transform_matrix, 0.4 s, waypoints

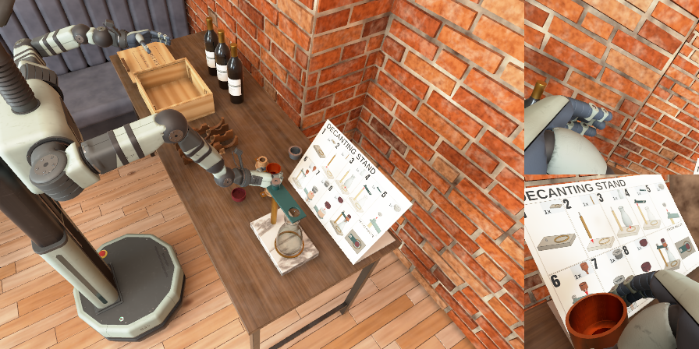R 678 -239 124, 74 42 -52, 51 -86 3, 50, tips 13 10 104, 20 72 106, 5 72 105, -8 34 49. L 485 271 421, 44 -88 -18, -90 -44 -2, 81, tips 13 10 103, 18 -89 104, 3 -89 105, -11 -90 102. Base. Camera 247 -919 1112, 31 54 -78, 87 -49 1
right matrix: 0.434 0.515 0.739 0.678 0.292 -0.857 0.425 -0.239 0.852 0.031 -0.522 0.124; gripper: 0.050; thumb: 0.013 0.010 0.104; index: 0.020 0.072 0.106; middle: 0.005 0.072 0.105; ring: -0.008 0.034 0.049
left matrix: 0.064 -0.896 0.440 0.485 -0.168 -0.444 -0.880 0.271 0.984 -0.018 -0.179 0.421; gripper: 0.081; thumb: 0.013 0.010 0.103; index: 0.018 -0.089 0.104; middle: 0.003 -0.089 0.105; ring: -0.011 -0.090 0.102
base: 0.000 0.000 0.000

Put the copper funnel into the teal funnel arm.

right matrix: 0.435 0.515 0.739 0.679 0.292 -0.857 0.425 -0.239 0.852 0.031 -0.523 0.144; gripper: 0.035; thumb: 0.014 0.024 0.103; index: 0.020 0.066 0.105; middle: 0.005 0.064 0.104; ring: -0.008 0.035 0.047
left matrix: 0.063 -0.896 0.440 0.485 -0.168 -0.444 -0.880 0.271 0.984 -0.018 -0.178 0.421
